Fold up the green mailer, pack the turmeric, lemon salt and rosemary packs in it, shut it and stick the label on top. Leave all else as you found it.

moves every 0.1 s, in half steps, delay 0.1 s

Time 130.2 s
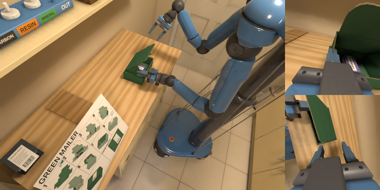C555 R530660480448584484418457538060e617663469 L508695432407509535535499594002e609670349

R450512416495498487500
R461522428492500484500
R476530440493502485500
R488538449497500490500
R501544462498500492500
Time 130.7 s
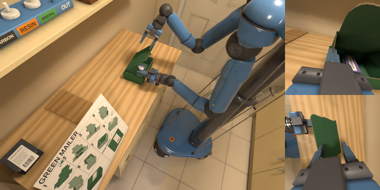C555 R518664459461590479412470536060e606658463 L508695432407509535536499593002e609670349

R510550473495500491500
R510552485494500490500
R505554492493500488500
R498548497494502490500
R493540500496502493500
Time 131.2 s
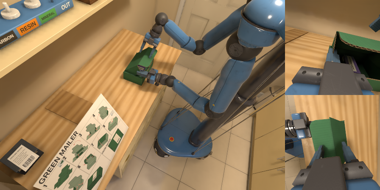C555 R519676453470592476409480537060e607659461 L508695431407508535535498594002e609670349

R492528502498500497500
R498516504
hold
hold
R499504503 L501498502497500499523
